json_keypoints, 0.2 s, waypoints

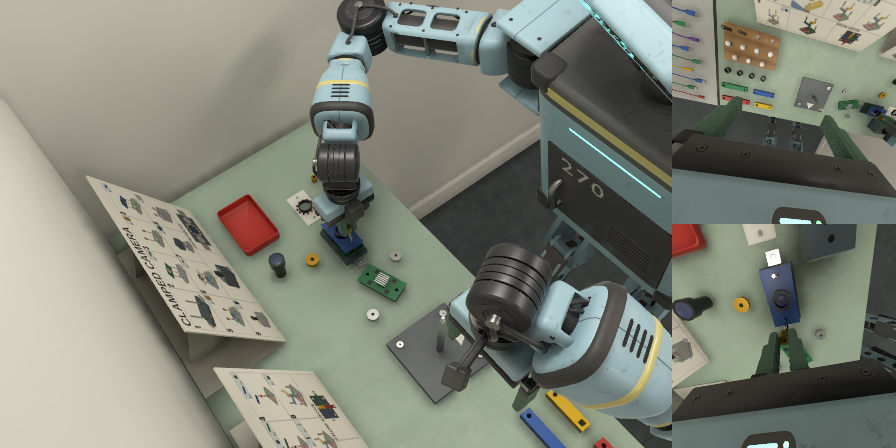R 404 -337 116, 0 0 -100, -100 0 0, 13. L 484 116 406, 0 0 -100, 0 -100 0, 110. Base. Camera 761 294 1208, -26 -50 -83, -81 58 -9
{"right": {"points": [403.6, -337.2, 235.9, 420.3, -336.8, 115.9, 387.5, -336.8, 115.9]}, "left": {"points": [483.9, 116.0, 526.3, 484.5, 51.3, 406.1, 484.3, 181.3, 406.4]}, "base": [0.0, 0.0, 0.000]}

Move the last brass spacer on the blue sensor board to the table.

{"right": {"points": [435.6, -335.1, 238.9, 445.8, -334.8, 118.9, 425.8, -334.8, 118.9]}, "left": {"points": [484.9, 115.9, 525.3, 485.3, 51.1, 405.2, 485.2, 181.1, 405.4]}, "base": [-0.1, 0.0, 0.000]}
